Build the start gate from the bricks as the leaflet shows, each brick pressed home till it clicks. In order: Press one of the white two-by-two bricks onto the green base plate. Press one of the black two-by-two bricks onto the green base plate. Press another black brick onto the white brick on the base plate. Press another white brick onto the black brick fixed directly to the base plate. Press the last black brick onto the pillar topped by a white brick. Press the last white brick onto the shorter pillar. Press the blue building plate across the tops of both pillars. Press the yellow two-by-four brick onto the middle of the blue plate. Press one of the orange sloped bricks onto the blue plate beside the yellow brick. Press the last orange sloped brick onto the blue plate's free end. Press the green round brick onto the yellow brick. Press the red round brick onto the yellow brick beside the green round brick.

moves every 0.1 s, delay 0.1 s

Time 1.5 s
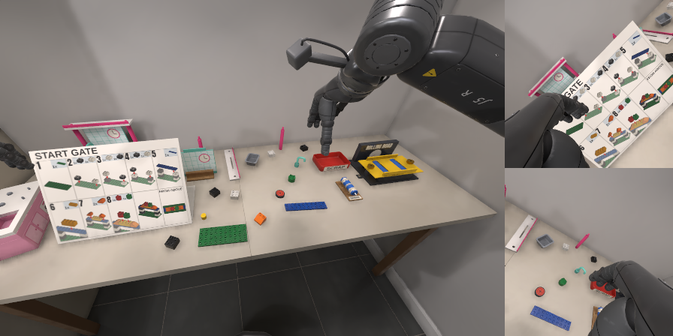C540 R536550338500600501503499600096t515488623i521606624m504606625r487607622l472604602e605533287 L379558306500600501496501400096t515512623i521394624m504394625r487393622l472396602e365541212

R502476501e499476496 L501475501e499474500
R501477500e499478497 L501476501e499476501
R501478500e498478498 L501476501e499476501
R501477501e498478498 L501476501e499476501
R501477501e498478498 L501477501e499476500
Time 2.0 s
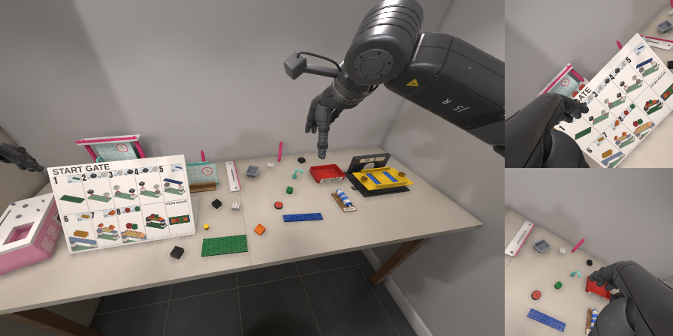C538 R536552342500600501504499600096t515488623i521606624m504606625r487607622l472604602e604534290 L379559311500600501496501400096t515512623i521394624m504394625r487393622l472396602e364542216

R501479501e499480499 L502478500e500476500
R501479500e499480499 L501478500e500475500
R501481500499500500500e499480499 L501480500e500474499
R501485500e500482500 L501484500499500500500e501474497
R501491501 L501490500e501481497
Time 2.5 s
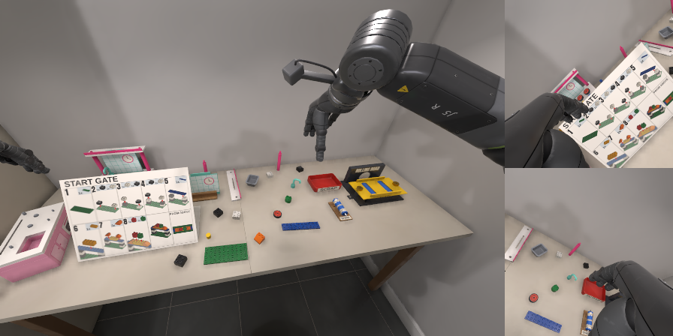C537 R536553345500600500504500600096t515488623i521606624m504606625r487607622l472604602e604536291 L380561314500600501496501400096t515512623i521394624m504394625r487393622l472396602e364542218

hold
R502499500
hold
hold
hold
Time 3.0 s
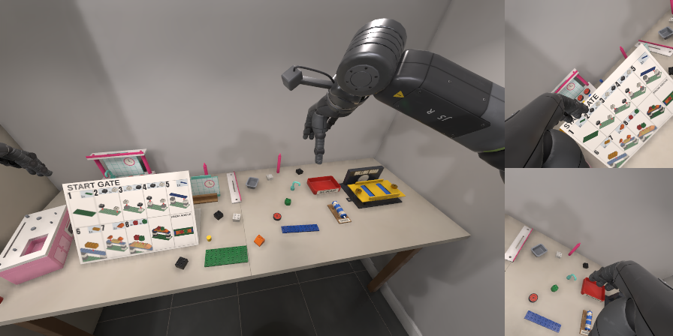C537 R537555345500600500504500600096t515488623i521606624m504606625r487607622l472604602e604536291 L380562314500600500496500400096t515512623i521394624m504394625r487393622l472396602e364539218

L502499500
hold
Li501500500m501500500r500516501l500505502
Li502500500r500543492l502529507
Li502500500m502500500r502561465l506557491
Lr503546448l507557463
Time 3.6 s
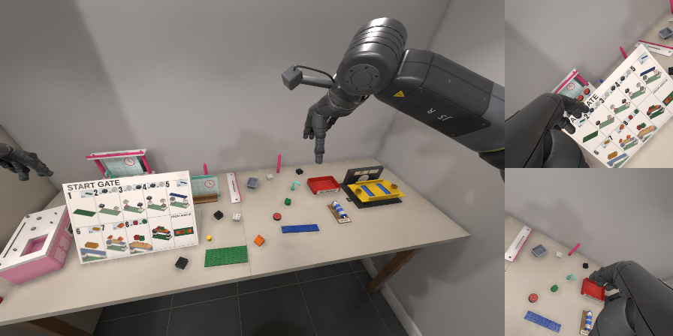C537 R537555345500600500504500600096t515488623i521606624m504606625r487607622l472604602e604535291 L380562314500600500496500400096t515512623i523395624m505394625r487428618l473417609e364539218

Ll504530455
Lr501503482l500506469
Ll500500491
Lr500499496l501500496
B503497500
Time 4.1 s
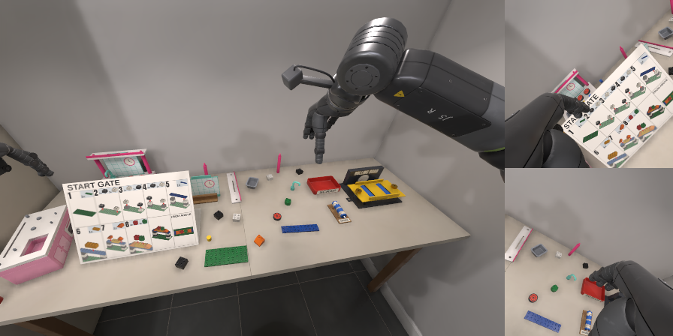C537 R537555345500600500504500600096t515488623i521606624m504606625r487607622l472604602e604535291 L380562314500600500496500400096t515512623i523394624m506394625r490461569l478462562e364539218

Lr500500498 B509491499
Lr500500499 B518484498
L505498504500500501500 B526476497
B533470496
B540464495
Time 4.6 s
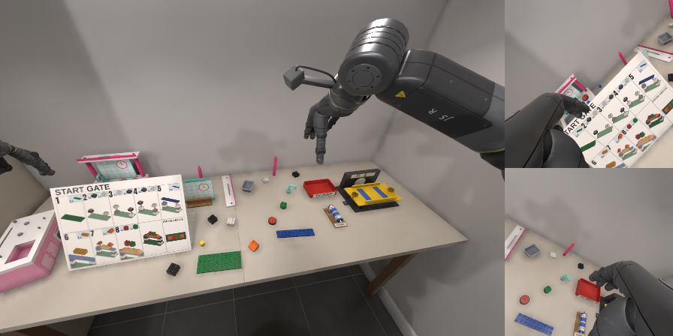C537 R538554346501600500504500600096t515488623i521606624m504606625r487607622l472604602e604536291 L381562315500600500496500400096t515512623i523394624m506394625r490460566l479461560e364540218

B545460495
B548455495
B550453494
B551453494
B552453494
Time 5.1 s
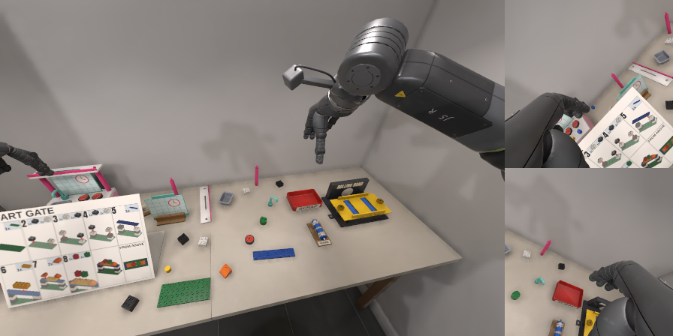C537 R537555345500600500504500600096t515488623i521606624m504606625r487607622l472604602e601536289 L380562314500600500496500400096t515512623i523394624m506394625r490460566l479461560e362539215

B549455494
B547457494
B541462495
B537466496
B529473497
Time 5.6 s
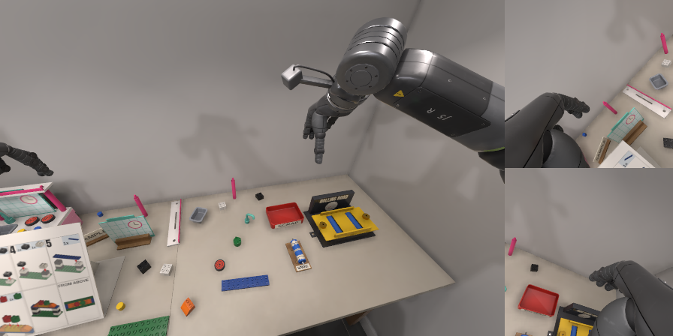C537 R536555345500600499504501600096t515488623i521606624m504606625r487607622l472604602e601535289 L379562314500600500496500400096t515512623i523394624m506394625r490460566l479461560e362539214

B522480498
B515487498
R497498497 B507494499
hold
hold
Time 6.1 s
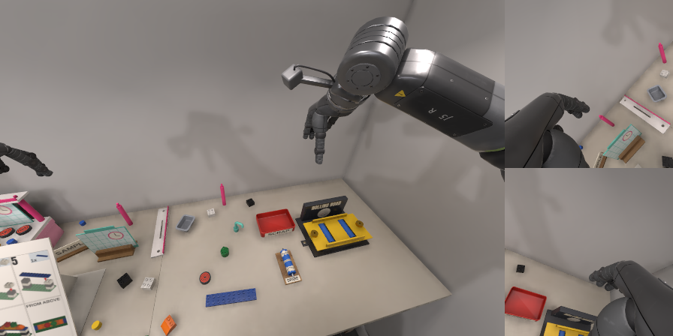C537 R536555345500600500504500600096t515488623i521606624m504606625r487607622l472604602e603535290 L379562313500600500496500400096t515512623i523394624m506394625r490460566l479461560e363539216

hold
hold
hold
hold
hold
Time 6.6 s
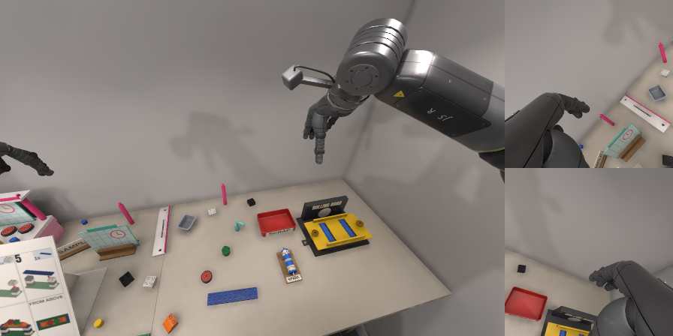C537 R537555345500600500504500600096t515488623i521606624m504606625r487607622l472604602e604535291 L380562314500600500496500400096t515512623i523394624m506394625r490460566l479461560e364539218

hold
hold
L509508507500498500500t500495501i500508501m500505500
L519519517500497500500t500490501i500514501m500511500
L528529525500496501500t500489501i501514500m500512500
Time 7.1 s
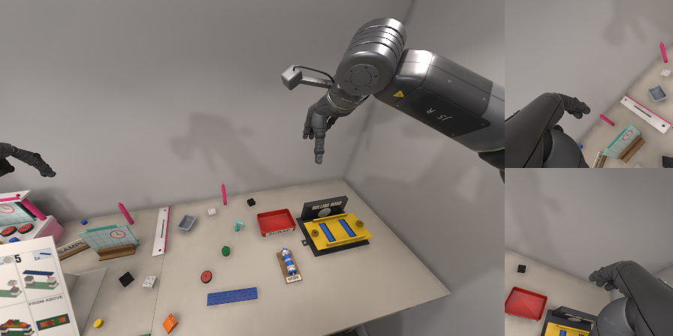C537 R536555345500600500504500600096t515488623i521606624m504606625r487607622l472604602e604535292 L382564316500600500498500400095t515509624i523400625m506397625r490460566l479461560e364540219

L531532529500496501500t500487500i501511500m500512500
L532535531500496500500t500488500i500512500m500512500
L532535531500496500500t500488500i500506500m500512500
L531535529501496500500t500494500i500505500m500506500
L533535529501496500500t500496500i500503500m500505500
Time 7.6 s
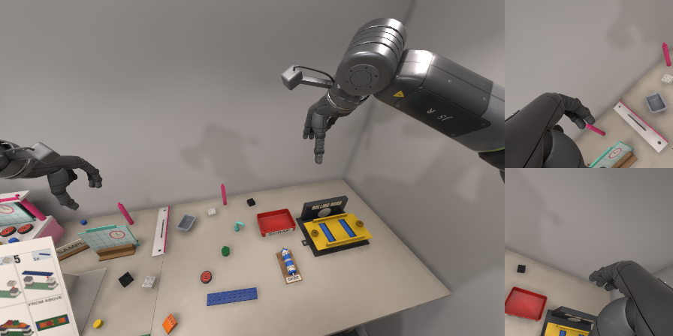C537 R536555345500600500504500600096t515488623i521606624m504606625r487607622l472604602e604535291 L396581330500600499505499400057t515490624i524418625m506417625r490460566l479461560e362550235

L532535529500496500500t500497500i500503500m500504500
L533535530500496500500t500499500i500501500m500501500
L532535530500496501500t500492499i500505499m500504499r500500499l500499499
L532535529501496501500t500498500i500501500m500501500r500499500
L531534529501496500500t500495500i500503500m500503500e522529535
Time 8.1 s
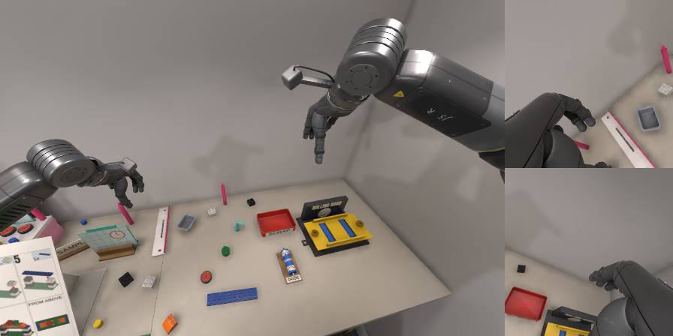C537 R536555345500600500504500600096t515488623i521606624m504606625r487607622l472604602e603535291 L411599345500600499512499401046t515484624i524423625m506422625r490460566l479461559e367570258

L532534529501496500500t500502500i500498500m500499500l500500501e525528534
L532534529501496500500t500502500e527526533
L532535528500496500500i500498500r500501500
L531534529500496500500
L532535529501496501500
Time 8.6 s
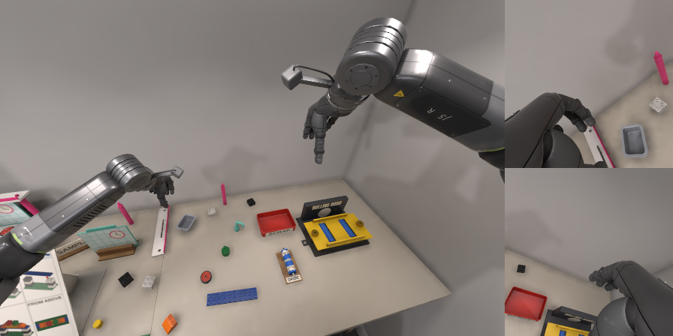C537 R536555345500600500504500600096t515488623i521606624m504606625r487607622l472604602e603535291 L426617359500600499518499402048t515485624i524422625m506422625r490460566l479461560e379584274

L532535529501496501500
L531535528501496500500
L530536528501496500500
L529537527501496500500
L527537526501496500500
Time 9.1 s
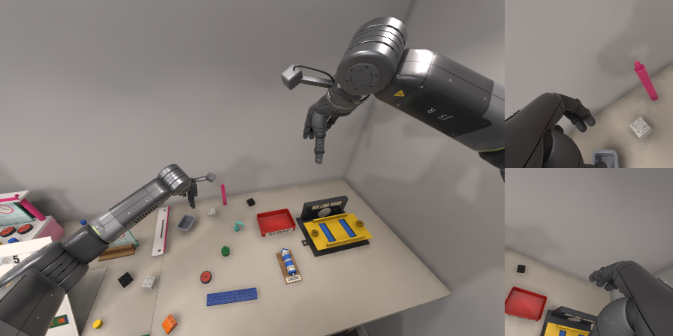C537 R536555345500600500504500600096t515488623i521606624m504606625r487607622l472604602e603535291 L441635374500600500525500403048t515485624i524422625m506421625r490460566l479461560e397595287

L525537523501496500500
L519534517500496500500
L512528511500496500500e523505508
L505517505
hold
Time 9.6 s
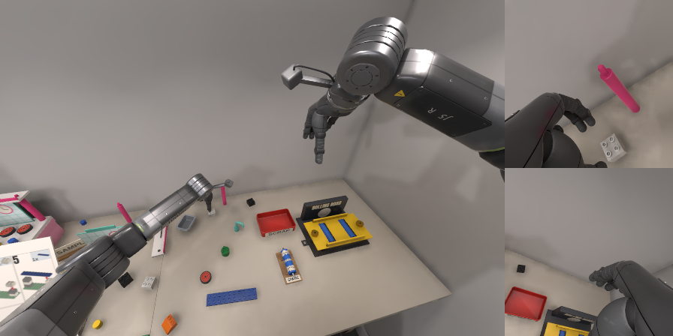C537 R536555345500600500504500600096t515488623i521606624m504606625r487607622l472604602e603535291 L451652383499600499531499405048t515485624i524422625m506421625r490460566l479461560e413600293

L500499499
L500499499501500500500
hold
hold
L500508500500498500500
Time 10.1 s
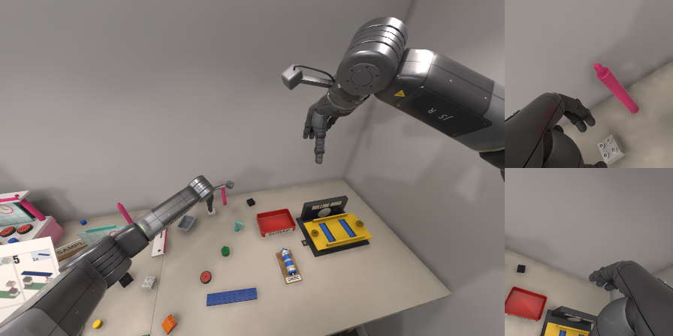C537 R536555345500600500504500600096t515488623i521606624m504606625r487607622l472604602e603535291 L451652384500600500532500405048t515485624i524422625m506421625r490460566l479461560e415600294

L500517500500497500500
L501522500500497500500
L501521500500498500500t500497500i500503500m500502500
L501517499t500495500i500505500m500504500
L500513499t500495500m500504500
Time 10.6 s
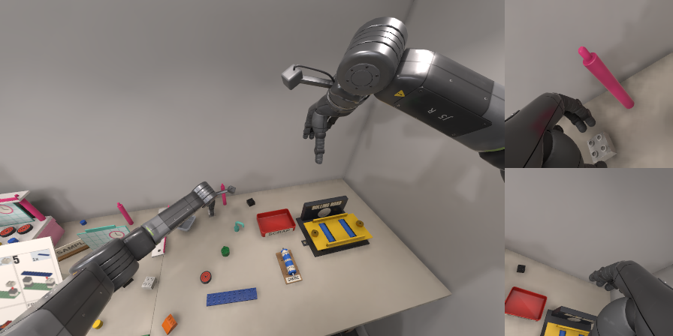C537 R536555345500600500504500600096t515488623i521606624m504606625r487607622l472604602e603535291 L451661384499600500535500406046t515484624i524423625m506423625r490460566l479461560e418603293

L500506499t500496500i500505500m500504500
L500503499t500496500i500504500m500504500
L500500499i500504500m500504500
Lt500497500i500504500m500504500
Lt500496500i500504500m500504500
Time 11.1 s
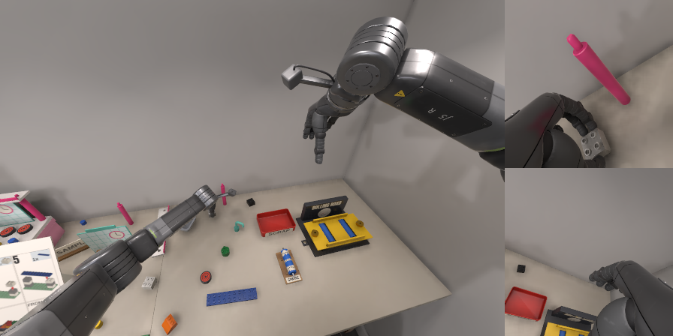C537 R536555345500600500504500600096t515488623i521606624m504606625r487607622l472604602e603535291 L452664384500600500535500406033t515477624i524430625m506429625r490460566l479461560e420604293

Li500504500m500504500
Lt500501500i500499500m500504500
Lt500497500i500501500m500501500l500500499
Lt500492498i499503499m500501499r500500497l500500497
hold
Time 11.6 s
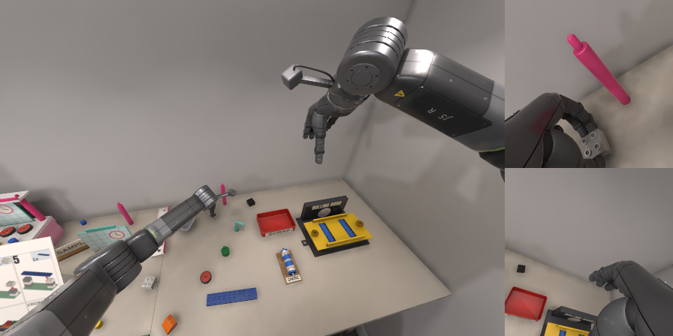C537 R536555345500600500504500600096t515488623i521606624m504606625r487607622l472604602e603535291 L452664384500600500535500406029t515477625i524432625m506432625r490460566l479461559e420604293

Li499504499m500503499r500500497l501500497
Lt501494499m500504499r500500497l501499498
Lr500500497l501499498
L500498498l500500498
Lr500499498l500500498
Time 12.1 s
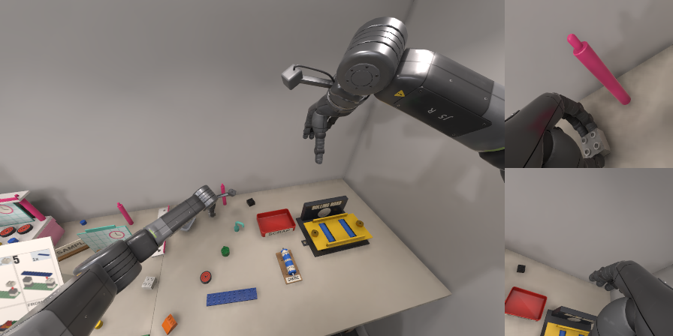C537 R536555345500600500504500600096t515488623i521606624m504606625r487607622l472604602e603535291 L451664384500600500535500406028t515475624i523433625m506432625r491460561l479460555e420604293

hold
hold
L503485493500502499500t500493499r499499499l500499499
L507474485500504499500
L515472469500507500500e476499489
L522483455500509500500
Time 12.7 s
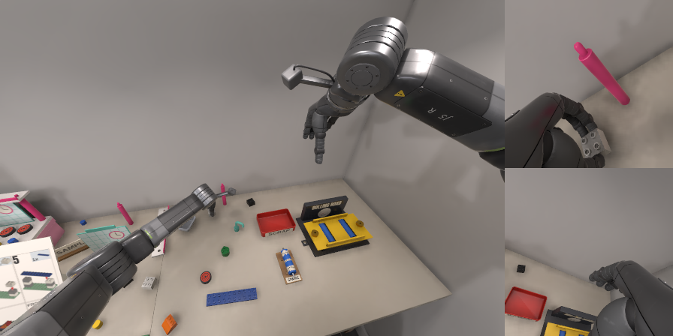C537 R536555345500600500504500600096t515488623i521606624m504606625r487607622l472604602e603535291 L453659381500600500533500406028t515475624i523433625m506432625r490459559l478459553e416604292

L526490446500511500500
L527494444500511500500
L528495444499511500500
L528496445499511500500e489507485
L528496445499511500500e491506487
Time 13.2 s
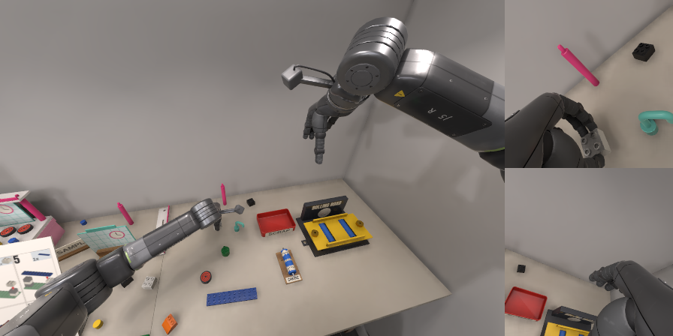C537 R536555345500600500504500600096t515488623i521606624m504606625r487607622l472604602e603535291 L465654358500600501517501401028t515475624i523433625m506432625r490459559l478459553e406608283

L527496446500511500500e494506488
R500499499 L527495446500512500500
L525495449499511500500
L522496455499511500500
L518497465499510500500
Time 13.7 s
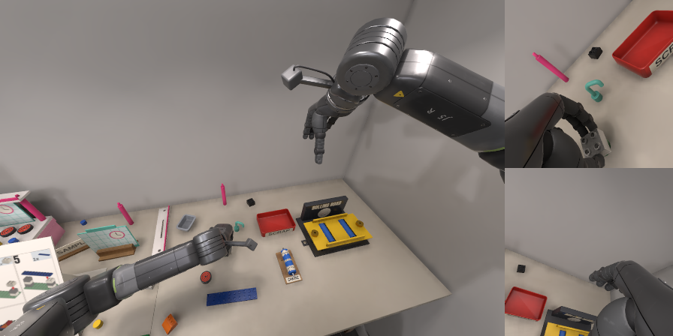C537 R536555345500600500504500600096t515488623i521606624m504606625r487607622l472604602e603535291 L478652331500600501498501400028t515475624i523433625m506432625r490459559l478459553e404611277

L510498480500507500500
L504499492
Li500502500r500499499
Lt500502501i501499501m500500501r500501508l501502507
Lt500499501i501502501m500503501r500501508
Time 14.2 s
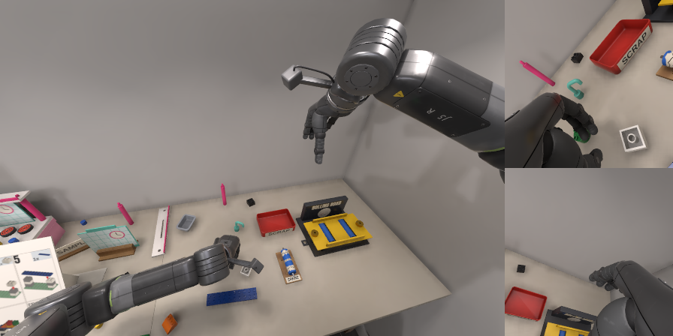C537 R536555345500600500504500600096t515488623i521606624m504606625r487607622l472604602e603535291 L483651322500600500488500401018t515469623i523436624m506435624r490459558l478459553e404613275

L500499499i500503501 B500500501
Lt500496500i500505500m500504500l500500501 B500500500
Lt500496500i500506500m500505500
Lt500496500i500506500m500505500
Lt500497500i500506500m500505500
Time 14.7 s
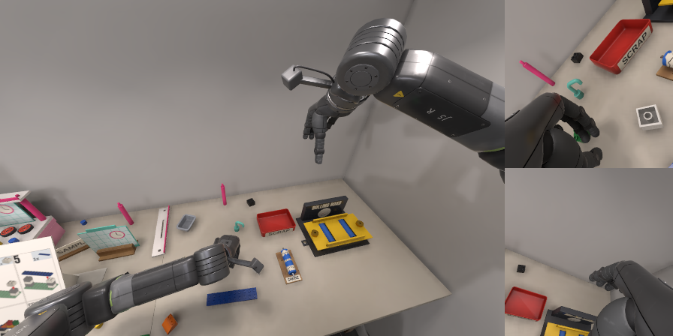C537 R536555345500600500504500600096t515488623i521606624m504606625r487607622l472604602e603535291 L483651322500600500488500401011t515466624i524441626m506440625r490460566l479461560e404613275

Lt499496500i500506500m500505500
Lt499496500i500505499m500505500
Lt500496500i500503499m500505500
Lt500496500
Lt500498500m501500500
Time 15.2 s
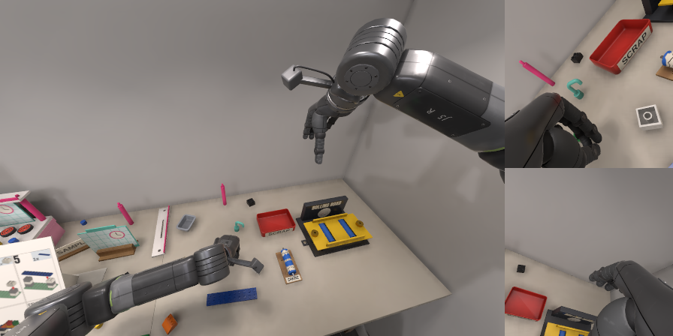C537 R536555345500600500504500600096t515488623i521606624m504606625r487607622l472604602e603535291 L483651322500600500488500401000t515461624i524449625m506448625r490460566l479461560e404613275

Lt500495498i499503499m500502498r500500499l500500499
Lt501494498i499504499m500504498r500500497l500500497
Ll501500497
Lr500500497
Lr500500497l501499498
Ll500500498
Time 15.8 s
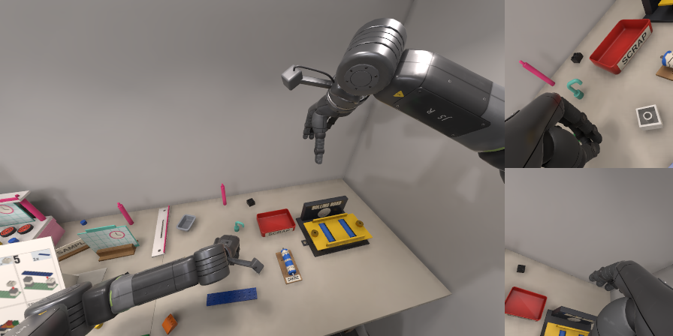C537 R536555345500600500504500600096t515488623i521606624m504606625r487607622l472604602e603535291 L483651322500600500488500401000t515459624i524450625m507450625r490460563l479461557e404613275

Lr500500498l500500498
L502493499500502502500t500498499i500499500m500499500
L505484499501505505500t500510500i501488501m501487501r500500502l500500502
L515482498502508509500t500522501i501478501m501479501l500500503
L526490498502510512500t500524501i500479501m499479500l500500503
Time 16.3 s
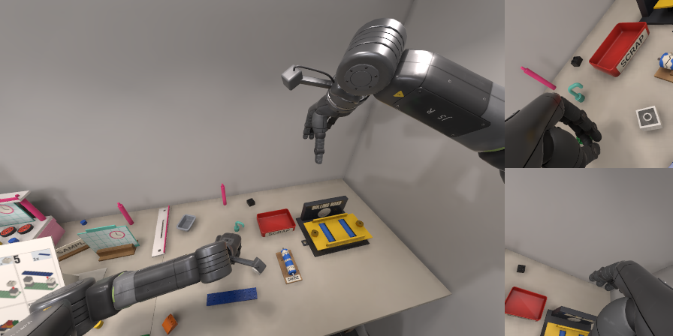C537 R536555345500600500504500600096t515488623i521606624m504606625r487607622l472604602e603535291 L484648322496600501484501401006t515464624i524443626m507442625r490460562l479460556e405612277

L533499498503512514500i499483500m499483500r500500502l500500503
L535504498504513514500i499491499r500500502l500500502
L533507497505513514500m500496500r500500502e536498518
L529508497505513513500r500500502l501500501
L522509497506513513500
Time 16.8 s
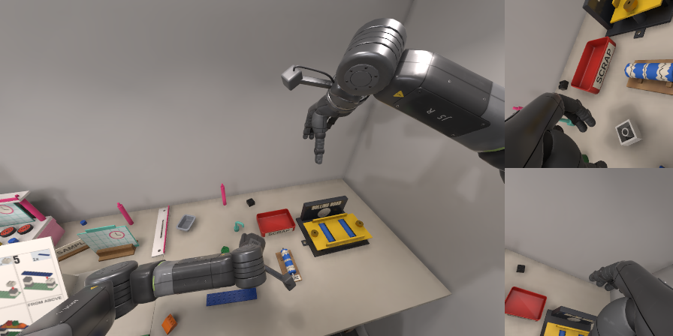C537 R536555345500600500504500600096t515488623i521606624m504606625r487607622l472604602e603535291 L499649321474596510464500407047t515484625i524422625m506422626r490460565l478461559e422613286

L517511497506513513500
L511509498505510510500
hold
hold
hold
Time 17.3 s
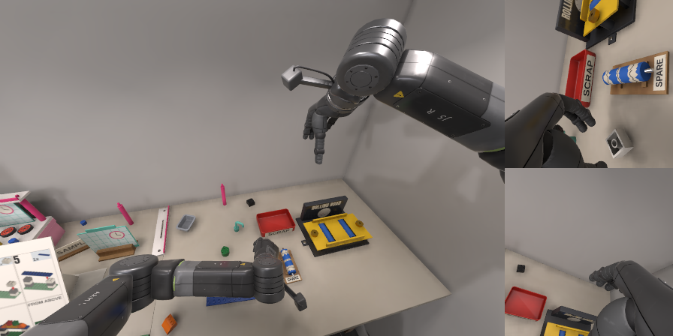C537 R536555345500600500504500600096t515488623i521606624m504606625r487607622l472604602e603535291 L504652322461589522450500414048t515485625i524422625m506422626r490460566l479461560e431612290

hold
hold
L499500498
hold
hold
hold
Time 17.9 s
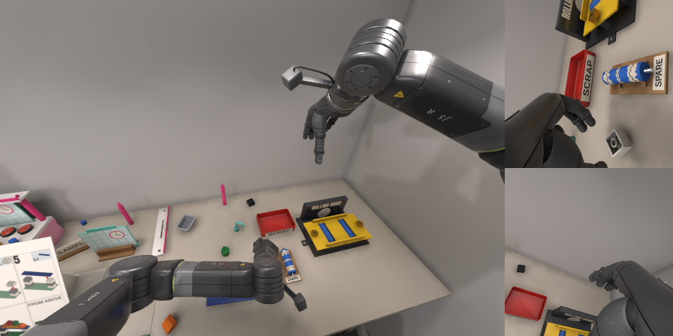C537 R536555345500600500504500600096t515488623i521606624m504606625r487607622l472604602e603535291 L504652321462590522450500413048t515485625i524422625m506422626r490460566l479461560e431612290

L498503499
L498508499500501500500
L498514499
L499517500
L499518500
L499517499t500496500i500503500m500503500
